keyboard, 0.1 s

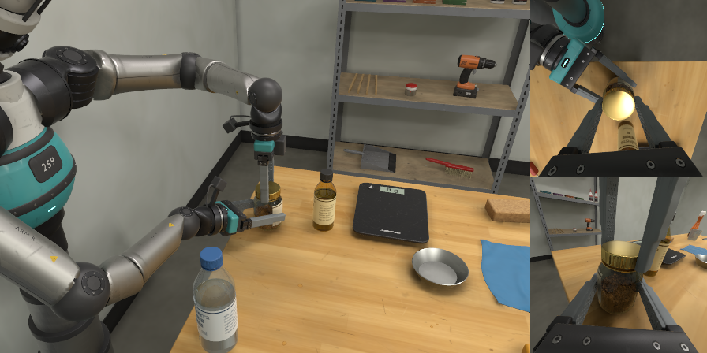R 7 623 858, 80 25 55, 57 -3 -82, 65. L 0 562 854, 1 100 0, 18 0 98, 56. Camera 659, 0 53 85, 100 1 0

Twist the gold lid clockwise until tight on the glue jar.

R> a1 r1 s1 z15 L> z15
